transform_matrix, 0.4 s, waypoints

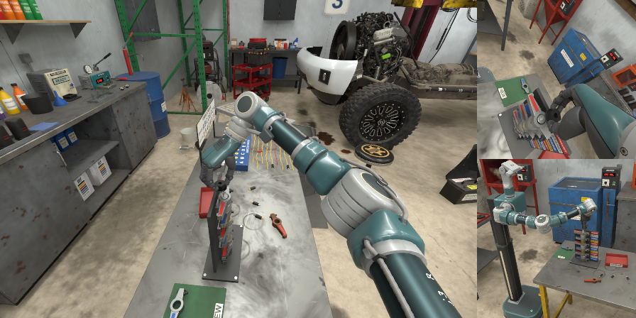R 604 51 1126, 1 0 -100, -45 89 -1, 21, tips 16 29 124, 24 64 125, 6 65 125, -10 42 56, -22 42 51. Base. Camera 145 -1 1509, 84 0 -55, 0 -100 0
matrix: -0.893 -0.451 0.008 0.604 -0.451 0.893 -0.003 0.051 -0.006 -0.007 -1.000 1.126; gripper: 0.021; thumb: 0.016 0.029 0.124; index: 0.024 0.064 0.125; middle: 0.006 0.065 0.125; ring: -0.010 0.042 0.056; little: -0.022 0.042 0.051
base: 0.000 0.000 0.000

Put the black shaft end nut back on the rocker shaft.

matrix: -0.893 -0.451 0.008 0.595 -0.451 0.893 -0.002 0.039 -0.007 -0.005 -1.000 1.109; gripper: 0.006; thumb: 0.016 0.043 0.120; index: 0.023 0.057 0.123; middle: 0.006 0.058 0.123
